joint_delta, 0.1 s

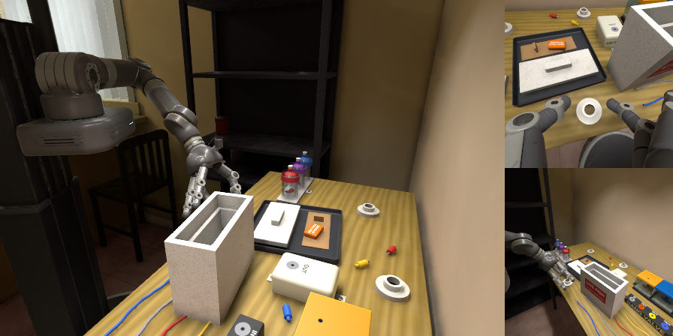R joints -87 88 -60 145 -36 -37 -112, 455 -58 97, 48 -49 -73, -70 -72 3, 64, tips 0 -45 176, 30 125 157, 0 43 178, -30 125 157. Torso joints 857. Base. Camera 477 -831 478, 7 93 -35, 100 -8 -1

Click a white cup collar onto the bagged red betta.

R491524527497537504506499t500499500i500500500m500500500r500500500 B500500500
